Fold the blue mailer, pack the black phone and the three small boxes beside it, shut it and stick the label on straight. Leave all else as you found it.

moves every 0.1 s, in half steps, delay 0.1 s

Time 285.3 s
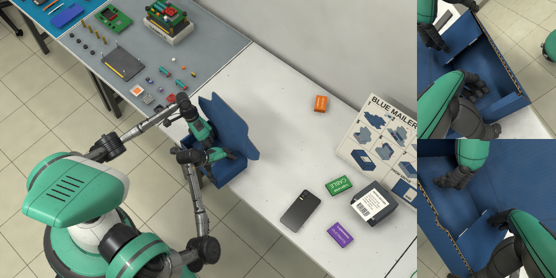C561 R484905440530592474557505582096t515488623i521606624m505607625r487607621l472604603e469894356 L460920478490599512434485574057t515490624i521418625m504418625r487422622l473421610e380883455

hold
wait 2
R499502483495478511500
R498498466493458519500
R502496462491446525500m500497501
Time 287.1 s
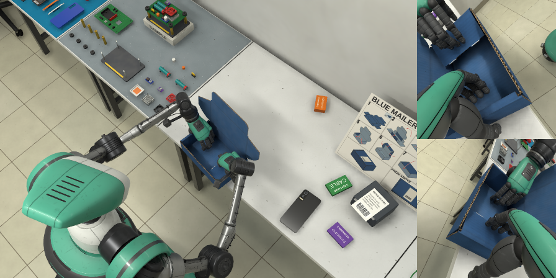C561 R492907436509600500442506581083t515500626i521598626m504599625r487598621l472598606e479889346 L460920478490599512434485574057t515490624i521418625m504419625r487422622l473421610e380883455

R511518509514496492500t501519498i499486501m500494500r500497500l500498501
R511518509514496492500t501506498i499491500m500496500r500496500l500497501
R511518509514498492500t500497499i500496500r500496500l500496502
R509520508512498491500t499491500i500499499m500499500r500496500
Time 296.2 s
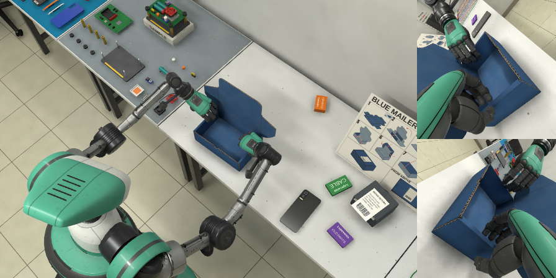C561 R513908460512596526427490568040t515519624i521575625m504574625r487575622l472577610e482874366 L468902496517598513425505566010t517461621i521437624m504435624r487435622l472433610e380876461

R467418473476516504500r500504500 L490476489t499521503i500485501m500487501r501490500l500487500
R478446482485512502500 Lt499519503i500489501m500490501r500490499l500489499
Li500494501m500495501r500493499l500495499
Lt499506501
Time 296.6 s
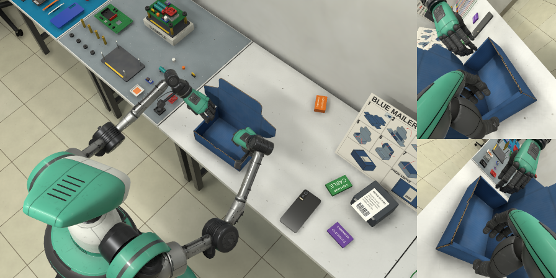C561 R507895455512598512434499575049t515515624i521579625m504579625r487579622l472582610e484873363 L466897494512599513422501563045t516482624i521423625m504422625r488423622l472419609e379876461

hold
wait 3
R498500499 L498498499
hold
hold
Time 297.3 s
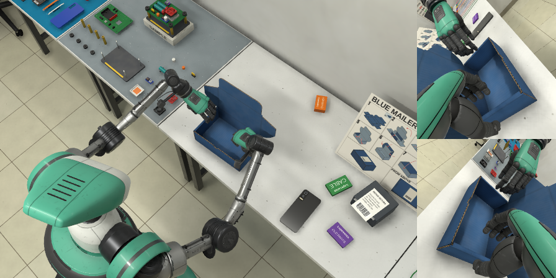C561 R507895455512599512434499575050t515514624i521579625m504579625r487580622l472582610e484873363 L466897494512599512422501563050t515486625i521421626m504421625r487420621l472418609e379876461

R498498499
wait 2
R530498474487500513500 L455498486497490501500
R553496448478502524500 L409496472496482502500
R536492419482508522500 L382498467493476503500
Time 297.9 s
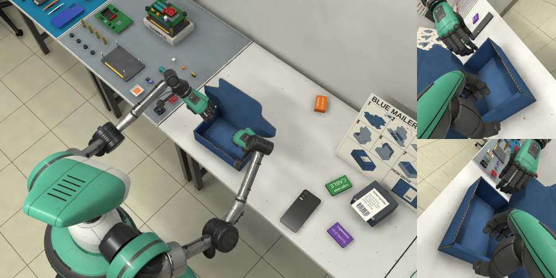C561 R509895454510599509434499575050t515514624i521579625m504579625r487580622l472582610e485871364 L463896493512599512421502562050t515486625i521421626m504421625r487420621l472418609e377878461

R498492400491516511500 L384496466493476503500
R475496384496522502500 L384496464492476505500e405548475
R468496380497524501500 L384494464492476505500e407540471
R464496379497526501500 L381496464491474506500e406534466
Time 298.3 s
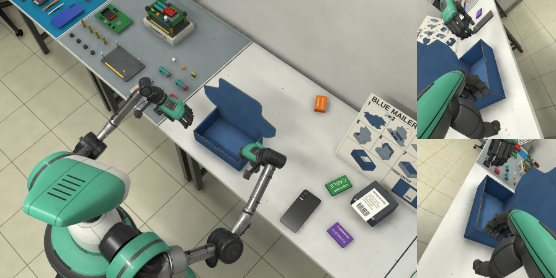C561 R512894435500600501442499581050t515514624i521579625m504579625r487580622l472582610e488876352 L440896486509599510412503548050t515486625i521421626m504421625r487420621l472418609e356890458

R464496379497526501500 L380498466491474506500e392520469
R464496379499526502500e472542382 L380498466491476506500e382506470
R464496379499524502500e463534385 L383498465492476505500
R464496379499524502500e455526386 L383498465492476505500e393500448
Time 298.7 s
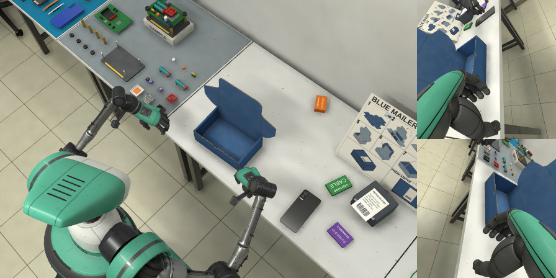C561 R505893411501600500457500590050t515514624i521579625m504579625r487580622l472582610e484887327 L417895479505600507405502531050t515486625i521421626m504421625r487420621l472418609e335895450

R464496379497526501500e447518388 L383496465492476505500e394494439
R464498379497526501500e436516395 L381496464491476506500e407496429
R464496379499524502500e429502390 L386496468491476506500e415492420
R464496379499524502500e416502399 L422498478494482506500e440488444
